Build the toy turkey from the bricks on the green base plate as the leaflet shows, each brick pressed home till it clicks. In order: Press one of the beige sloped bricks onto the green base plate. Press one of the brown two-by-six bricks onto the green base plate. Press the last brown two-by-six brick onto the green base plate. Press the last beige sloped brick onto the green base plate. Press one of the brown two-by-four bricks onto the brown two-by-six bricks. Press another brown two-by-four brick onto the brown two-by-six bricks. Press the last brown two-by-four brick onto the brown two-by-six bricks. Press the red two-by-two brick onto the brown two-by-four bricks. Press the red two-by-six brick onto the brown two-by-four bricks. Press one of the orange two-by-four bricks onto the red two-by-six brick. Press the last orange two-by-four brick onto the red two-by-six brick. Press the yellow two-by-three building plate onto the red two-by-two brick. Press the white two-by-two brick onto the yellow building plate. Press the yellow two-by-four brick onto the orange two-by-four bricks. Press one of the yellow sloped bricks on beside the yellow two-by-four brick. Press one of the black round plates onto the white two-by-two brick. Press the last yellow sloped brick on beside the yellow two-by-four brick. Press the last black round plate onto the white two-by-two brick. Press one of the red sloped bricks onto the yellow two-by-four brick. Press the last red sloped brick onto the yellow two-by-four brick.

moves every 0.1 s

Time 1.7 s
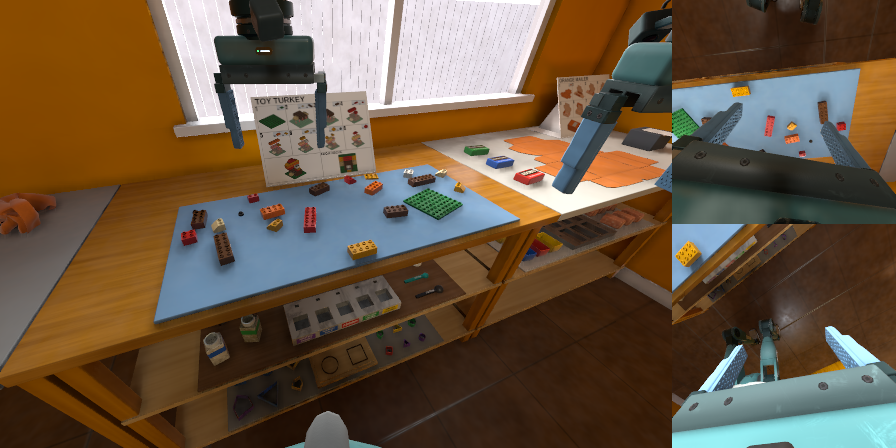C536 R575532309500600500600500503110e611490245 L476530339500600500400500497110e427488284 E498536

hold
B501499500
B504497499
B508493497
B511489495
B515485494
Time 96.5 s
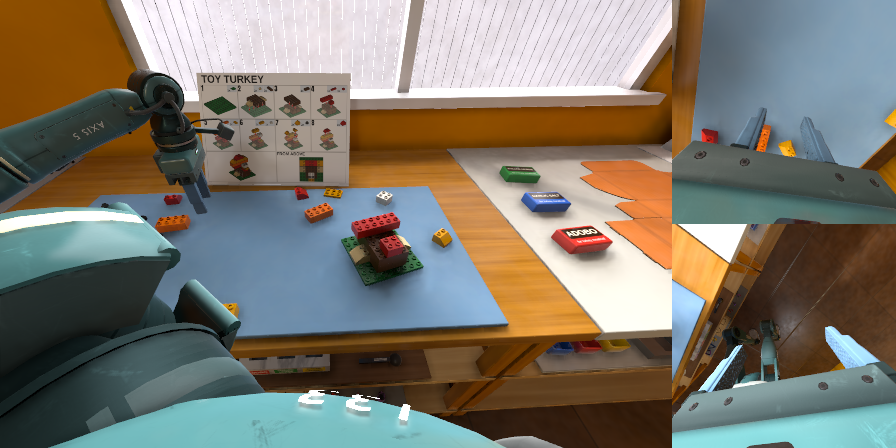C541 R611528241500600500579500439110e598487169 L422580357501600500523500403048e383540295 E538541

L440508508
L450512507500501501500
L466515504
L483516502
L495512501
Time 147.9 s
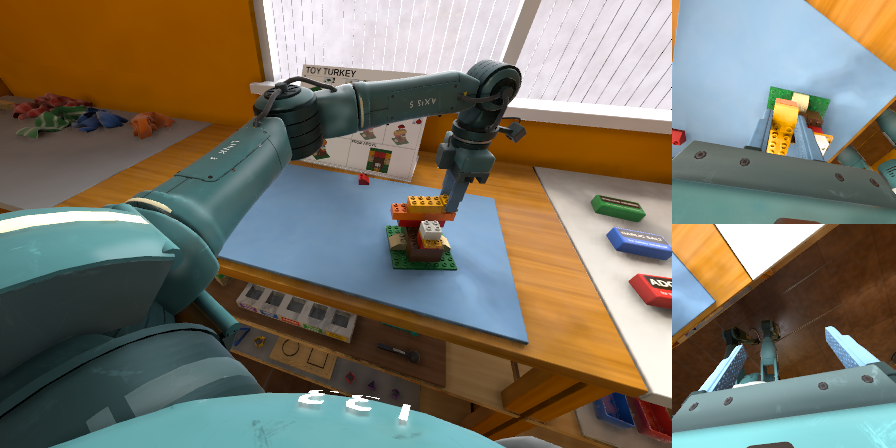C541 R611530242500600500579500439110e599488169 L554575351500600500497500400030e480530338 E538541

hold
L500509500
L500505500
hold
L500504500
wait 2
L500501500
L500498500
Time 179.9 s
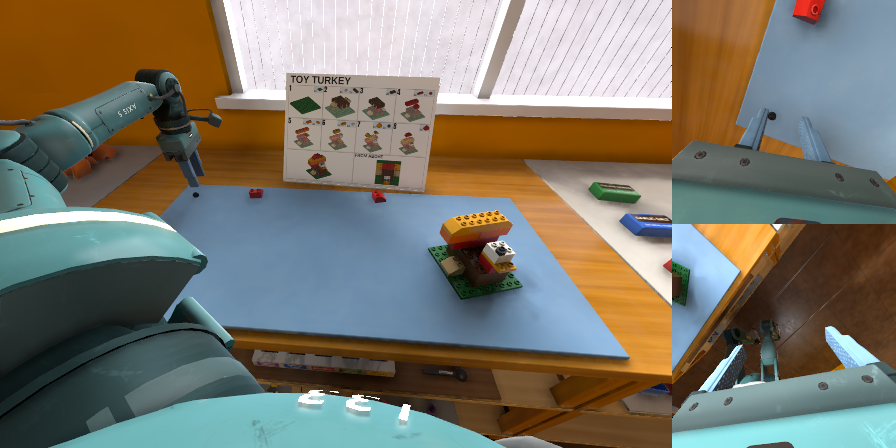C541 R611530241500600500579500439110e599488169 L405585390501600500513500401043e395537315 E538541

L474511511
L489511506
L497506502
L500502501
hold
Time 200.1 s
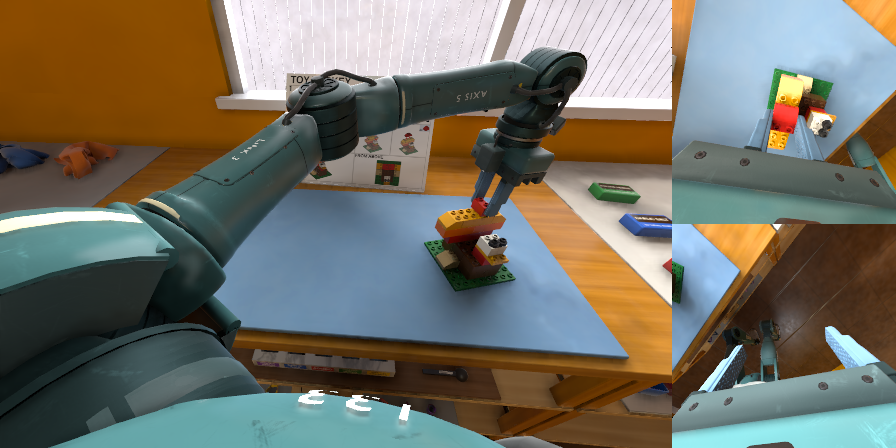C541 R611530242500600500579500439110e599488169 L566570342500600500521500402030e493527332 E538541

L500504500
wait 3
L500501500
L500499500
hold
L500499500500501500500
L500501501
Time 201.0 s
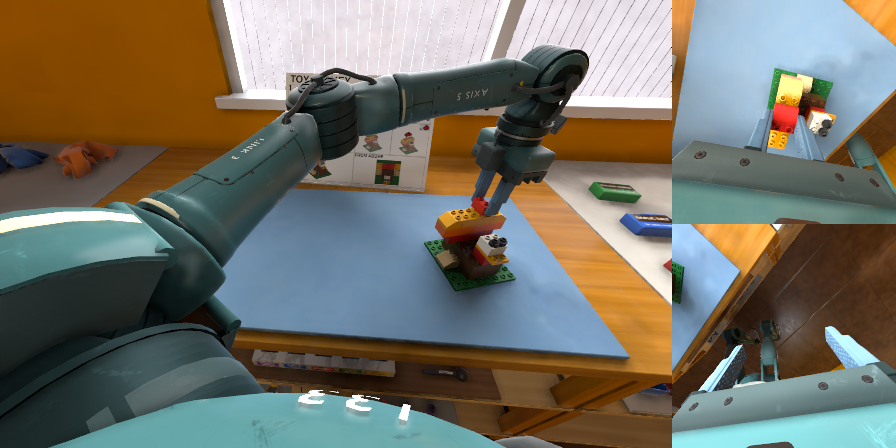C541 R611529241500600500579500439110e598487169 L566570342500600500521500402030e493527331 E538541

L500502501
L499502499
hold
L499501501
L500501503
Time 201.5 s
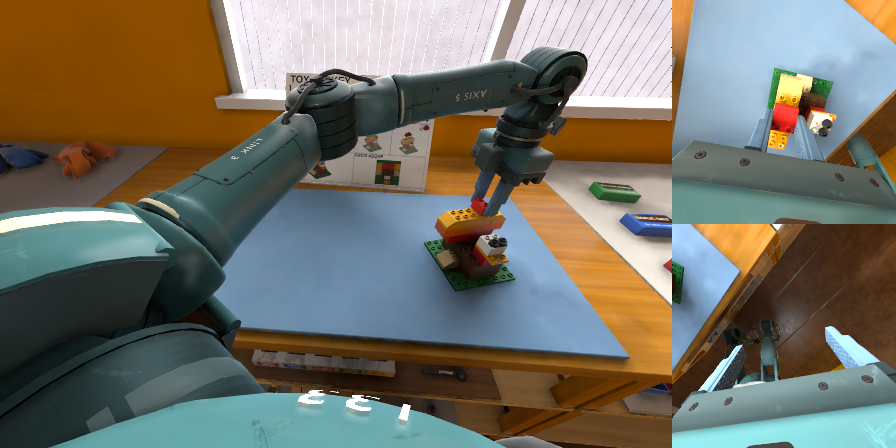C541 R611529241500600500579500439110e598487169 L566570342500600500520500402030e492527331 E538541

L501501501
L502502499
L501509499
L500515499
L499515499
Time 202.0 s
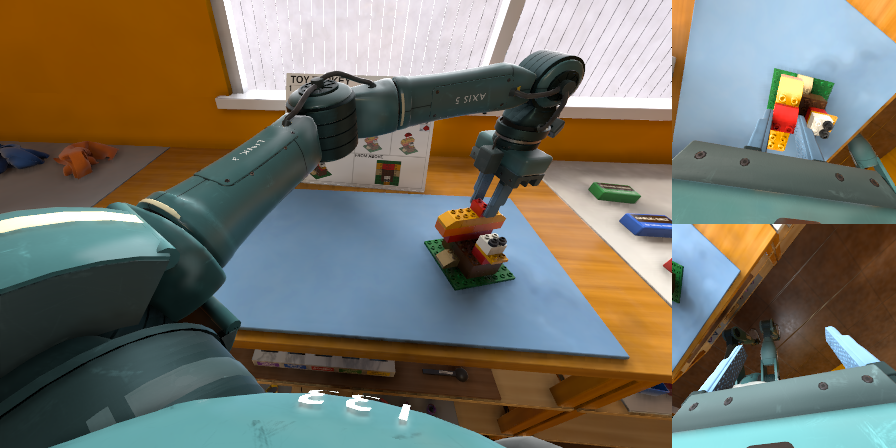C541 R611529242500600500579500439110e599487169 L566571342500600501520501402030e493528332 E538541

L500513499
L500507499
L500502499
L500500499
hold
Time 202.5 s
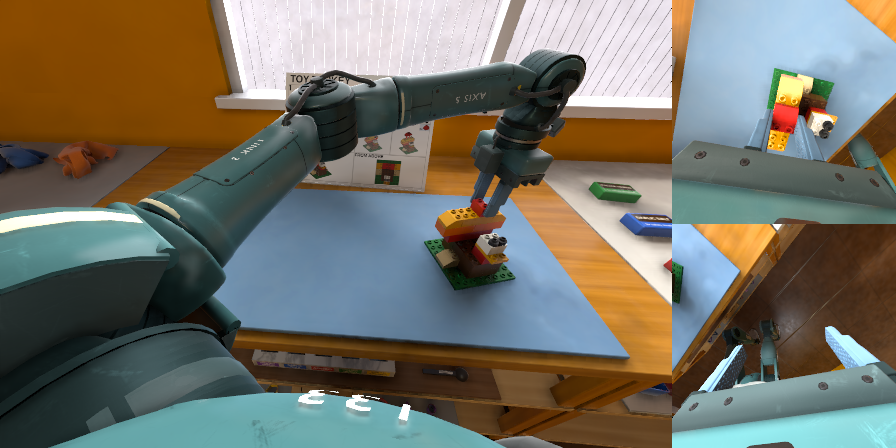C541 R611530241500600500579500439110e599487169 L566571342500600501520501402030e492527331 E538541

hold
L500500500499500500518
L500498500
L500489500
L499479500
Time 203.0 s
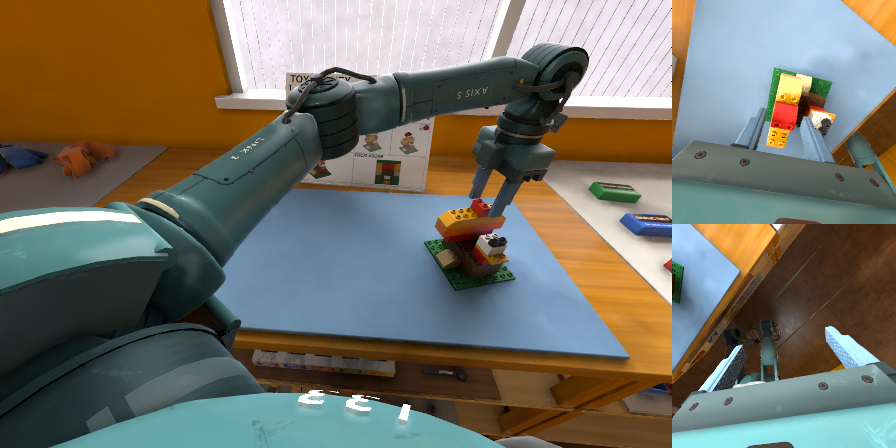C541 R611529241500600500579500439110e598487169 L566568342500600500520500402048e493527331 E538541

L494476502
L486480506500501500500
L470491513500505500500
L454500519500510500500
L444508523500517500500
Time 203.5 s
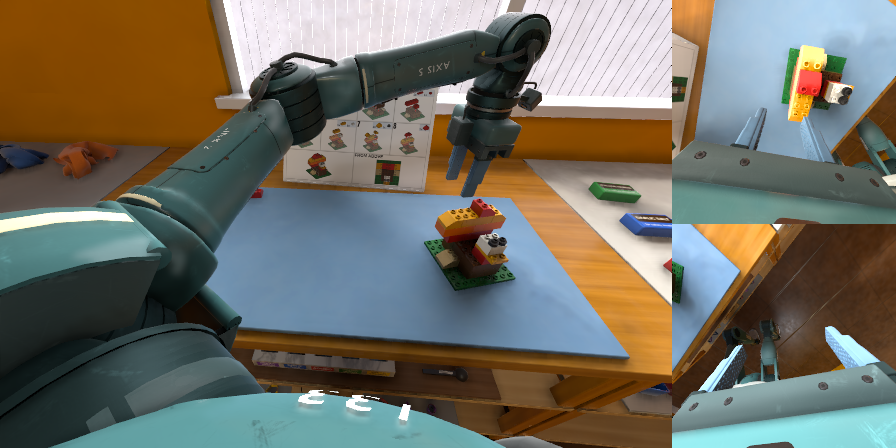C541 R611529241500600500579500439110e599487169 L551562348500600500510500400048e481524336 E538541

L442511524500523500500
L442512524500526501500
L442512524499527501500
L442512524499527500500
L441512524500527500500
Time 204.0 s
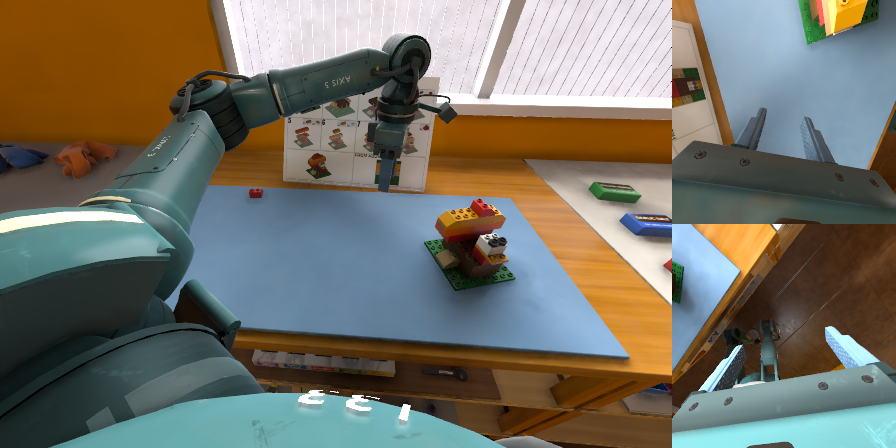C541 R611529241500600500579500439110e599487169 L519569361501600500462500407048e451529341 E538541

L441512524500527501500
L442512523500527501500
L442512524500527500500
L442512524500527500500
L442512524500528501500
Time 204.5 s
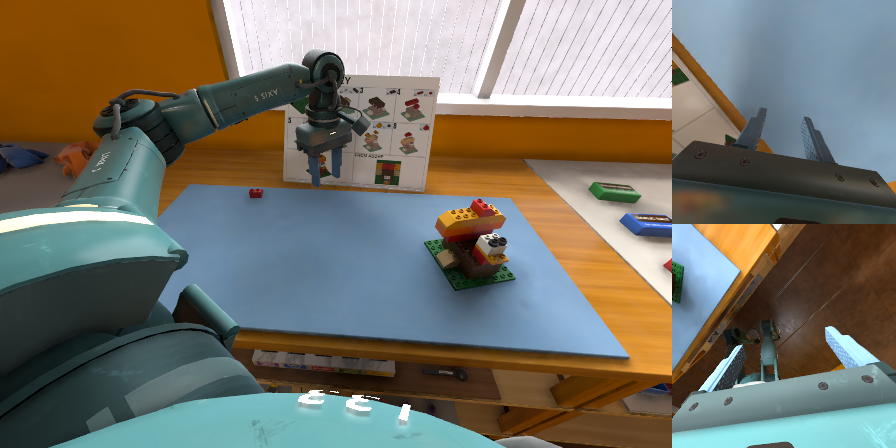C541 R611529241500600500579500439110e599487169 L488575374501600500422501437048e426534336 E538541

L442512523500528501500
L442512524500527501500e472500485
L442512524500527500500
L442512524500526500500
L443513523500522501500
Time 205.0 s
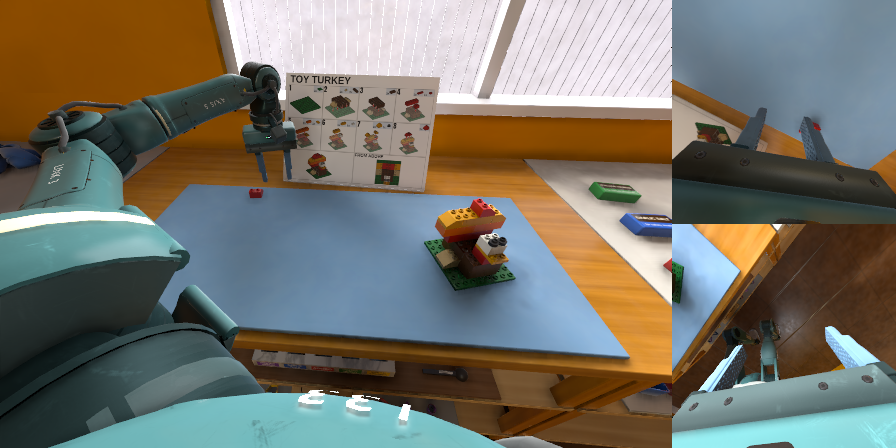C541 R611529241500600500579500439110e599487169 L457582387500600500402500481048e411536329 E538541

L450512520500515501500
L461512516500509500500
L476512510
L488511505
L496507502
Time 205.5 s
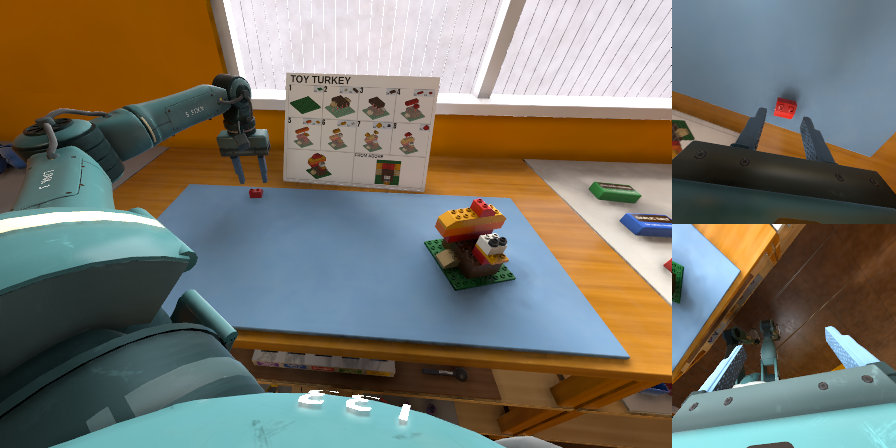C541 R611529241500600500579500439110e599487169 L442588393501600500400500492048e407537326 E538541

hold
hold
hold
hold
L500510500500501500500
L499519500500502500500
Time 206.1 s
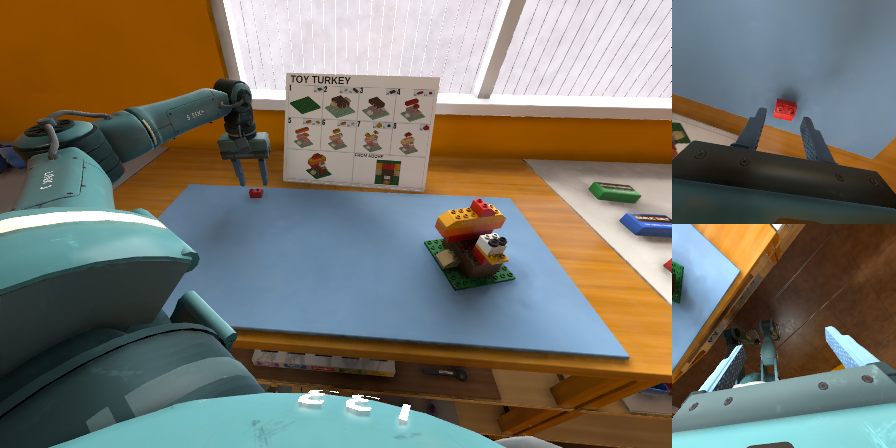C541 R611529241500600500579500439110e598487169 L442590393500600500400500493048e407538326 E538541

L499520500500502501500
L500513500
L501508500
L500505500
hold
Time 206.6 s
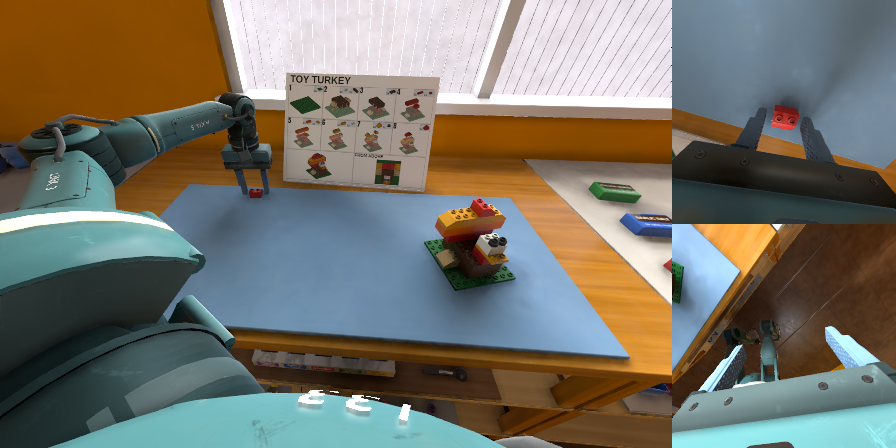C541 R611529241500600500579500439110e599487169 L442597393499600500400499495048e407539326 E538541

hold
L500500500
hold
L500500500500500500460
L500500500500500500460
L500500500500500500460
L500500500500500500467
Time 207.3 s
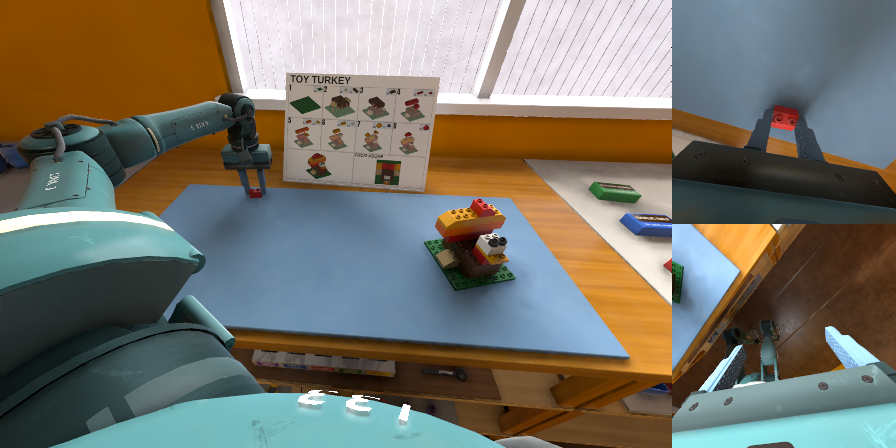C541 R611529241500600500579500439110e599487169 L442597393499600500400499495031e407539326 E538541

hold
hold
L500498500
L500489500
L502479499
L510477496
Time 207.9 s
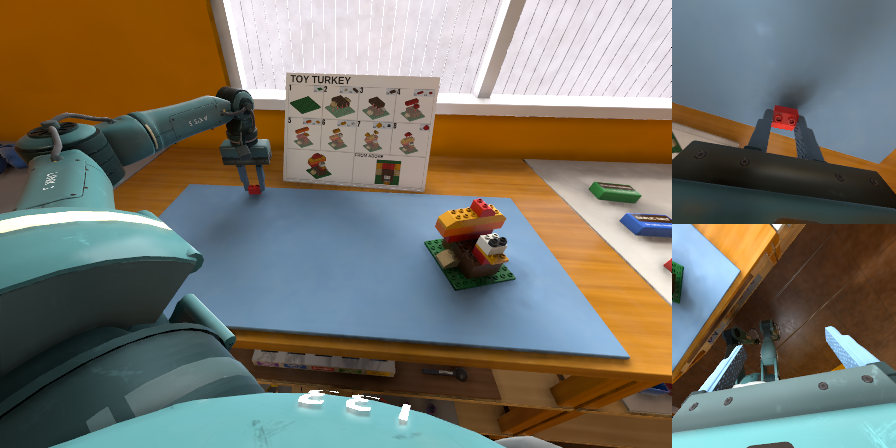C541 R611529241500600500579500439110e599487169 L442592393500600500400500494030e407538326 E538541

L521481491500498500500
L539484483500491500500
L553485476500484500500
L559486474500477499500e517495511
L560486473500472499500e520494512
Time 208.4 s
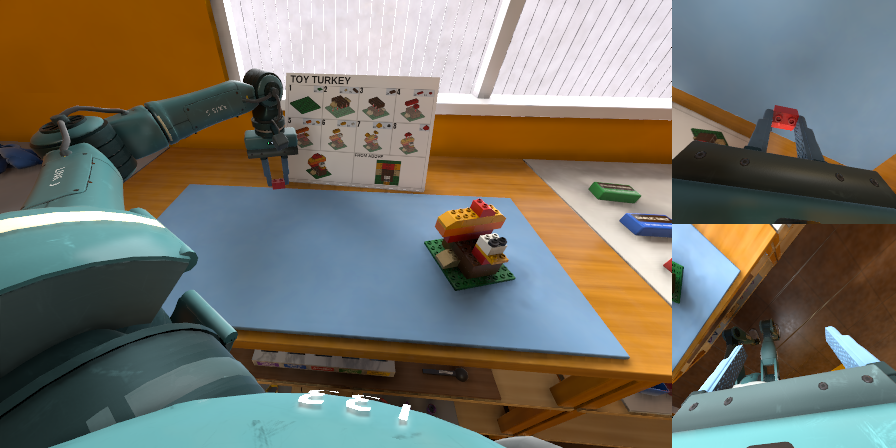C541 R611530241500600500579500439110e599487169 L463583383499600501404500473030e411537329 E538541

L560486473500470499500e524494514
L561487472500469500500
L561486472499469500500
L561486473500469499500
L560486473500469499500
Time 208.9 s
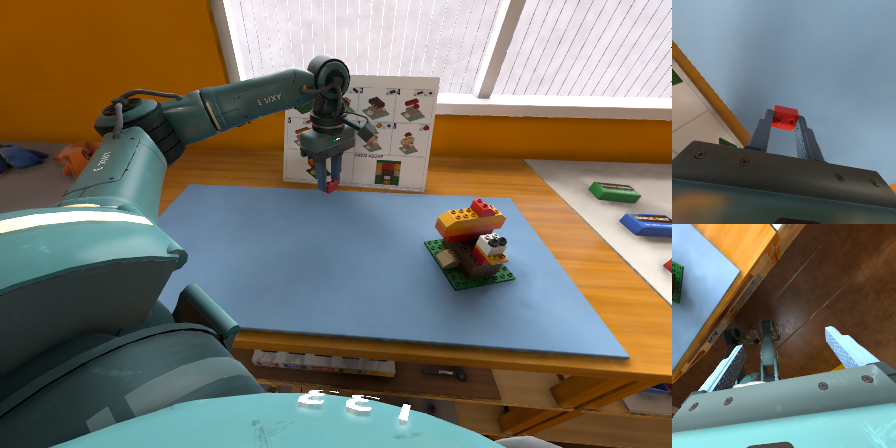C541 R611530241500600500579500439110e599487169 L496576368499600500433500426030e429534337 E538541

L560487473500469499500
L560487473500469500500e550489509
L561486473500469500500e552487505
L561486473500470499500e553487501
L560487473500470499500
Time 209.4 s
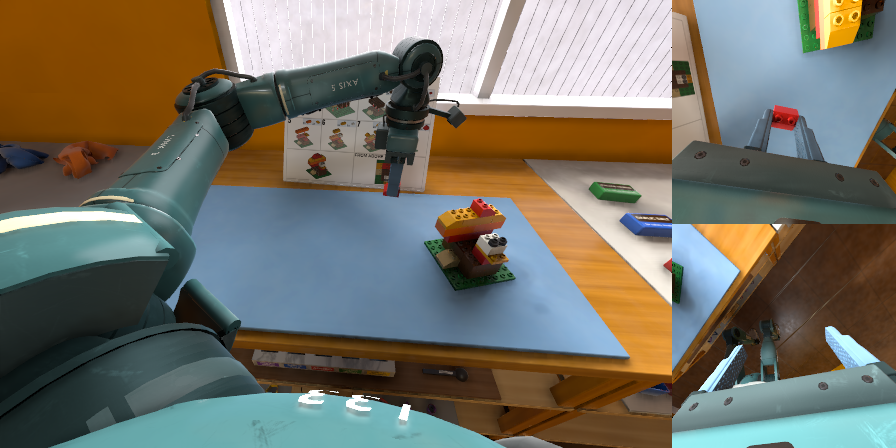C541 R611529241500600500579500439110e598487169 L529568354499600500484500401030e456528341 E538541

L559487473500472500500
L558489474501476500500
L549496478501484499500
L537503484500492499500
L521510491
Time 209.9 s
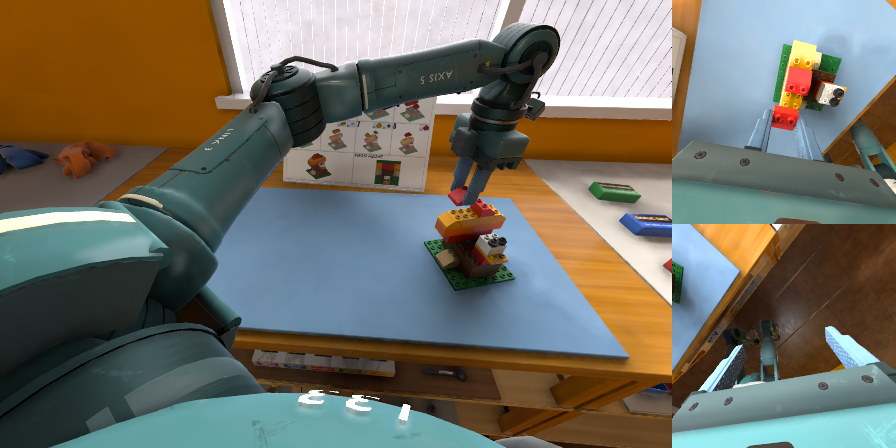C541 R611530241500600500579500439110e598487169 L556565341499600500520500402030e482525336 E538541

L508513497
L501509500
L500503500
hold
hold
hold
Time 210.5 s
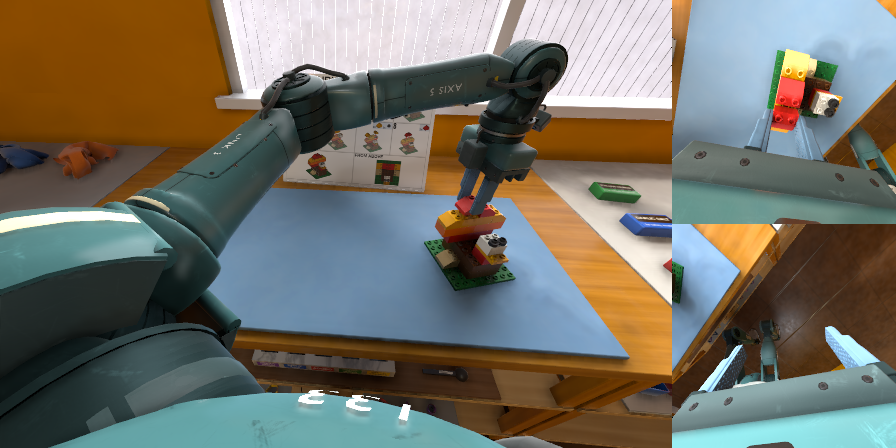C541 R611530241500600500579500439110e599487169 L558568340500600500520500402030e484526335 E538541

L503502501
L505504502
L504505501
L501504500
L501502499501500500500
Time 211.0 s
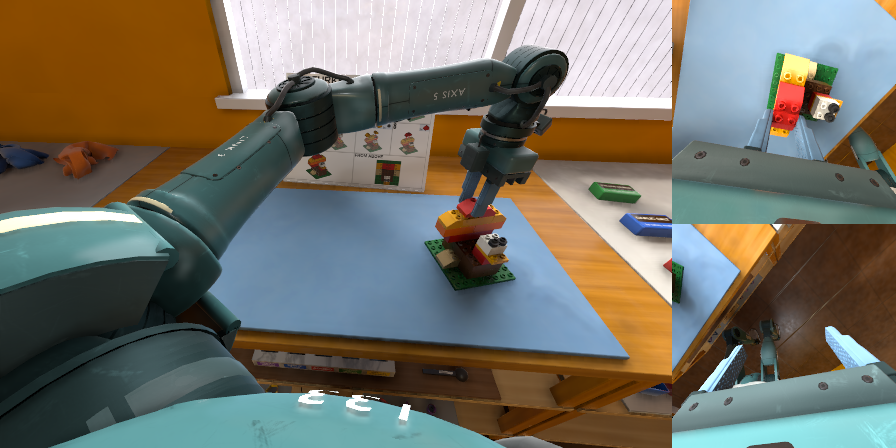C541 R611530241500600500579500439110e599487169 L560570340500600500520500402030e485527335 E538541

L502502499
L502506499
L500511500
L499512500
L500509500
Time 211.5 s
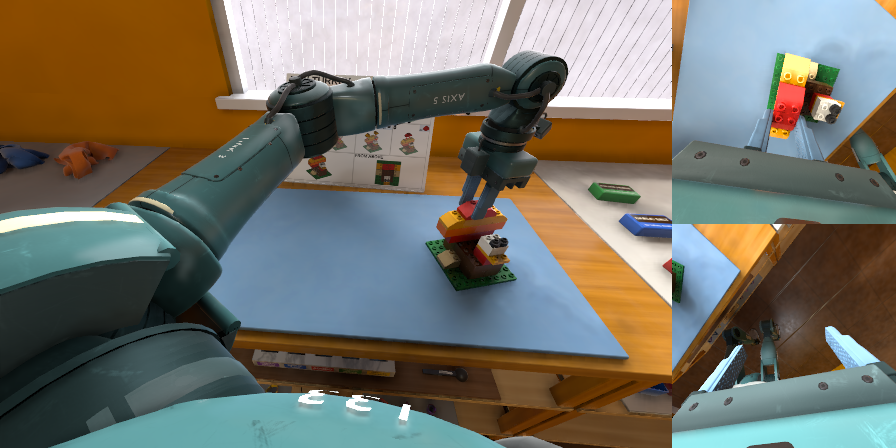C541 R611530242500600500579500439110e599488169 L560571341500600501520501402030e486528335 E538541

L500505500
L500500500
hold
hold
hold
hold
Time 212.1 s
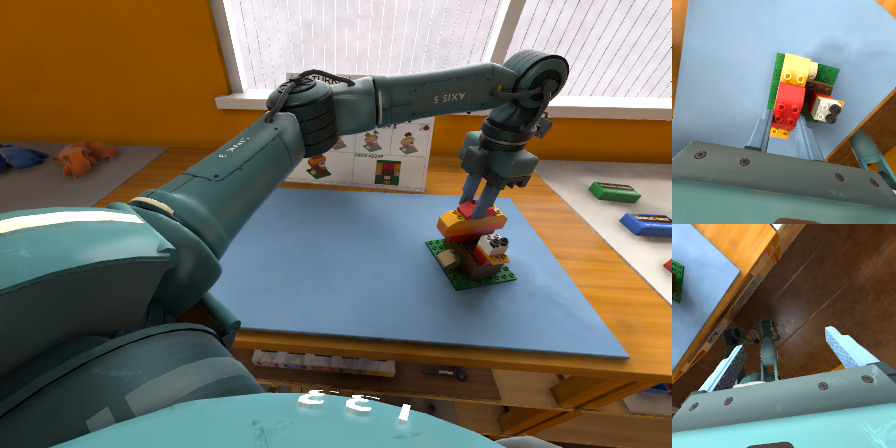C541 R611529241500600500579500439110e599487169 L560571340500600500520500402030e486528335 E538541

L500499500500500500520
L500498500
L500489500
L500478500
L499468500
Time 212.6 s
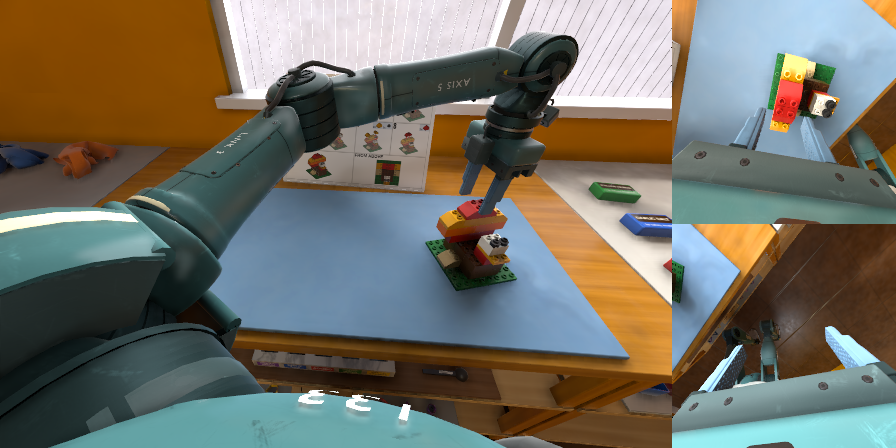C541 R611530241500600500579500439110e599487169 L560566340500600500520500402050e486525334 E538541

L498464498
L493468494
L487474491e488479500
L479481486e479482504
L473487481e472483505
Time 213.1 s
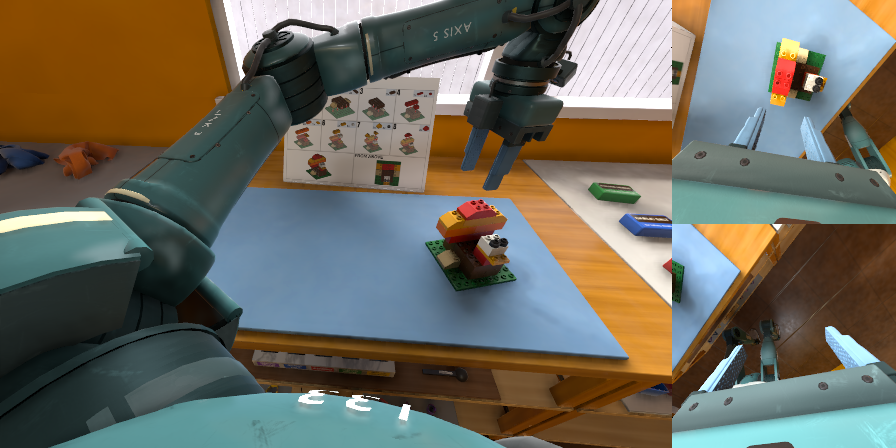C541 R611530241500600500579500439110e599487169 L553551335500600501520501402050e481516334 E538541

L468493477e468486506
L467496476e468491506
L473499481e476497505
L483500488e486500503
L493500494e494500501
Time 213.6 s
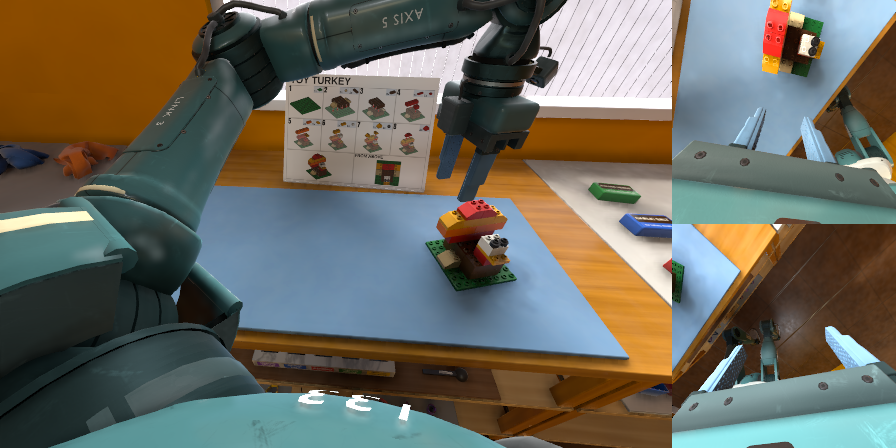C541 R611530241500600500579500439110e599488169 L540549326500600501520501402050e467512336 E538541

hold
hold
hold
hold
hold
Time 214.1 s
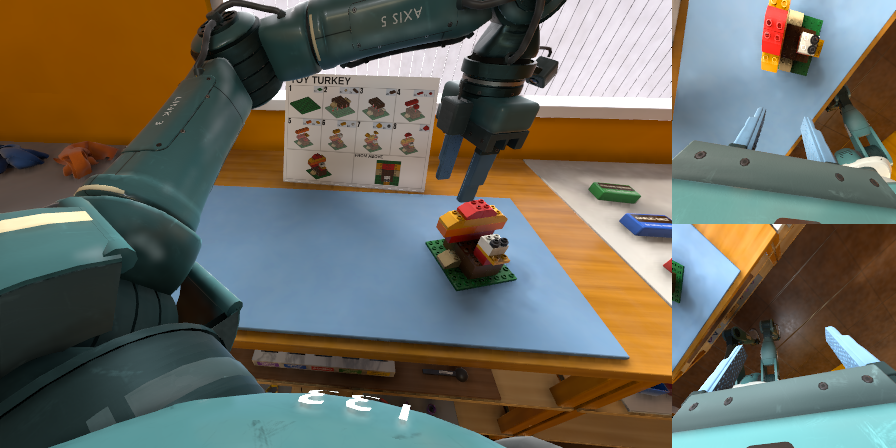C541 R611530241500600500579500439110e599487169 L540549326500600501520501402050e467512336 E538541

hold
hold
hold
hold
hold
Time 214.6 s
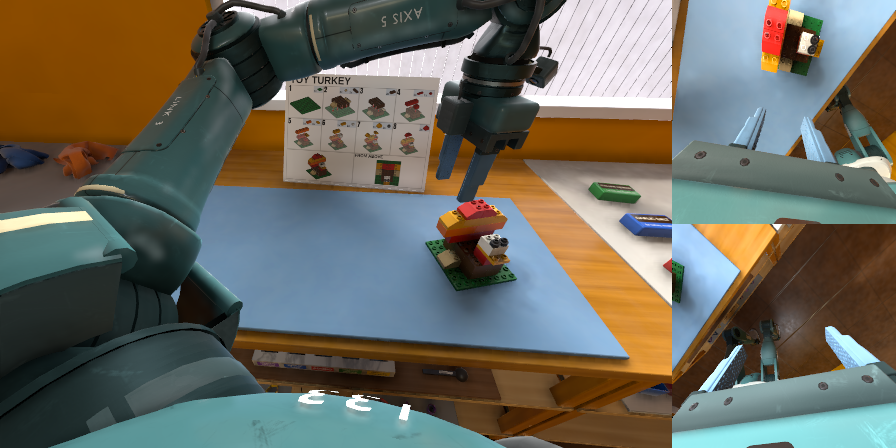C541 R611530241500600500579500439110e599487169 L540549326500600500520500402050e467512336 E538541

done
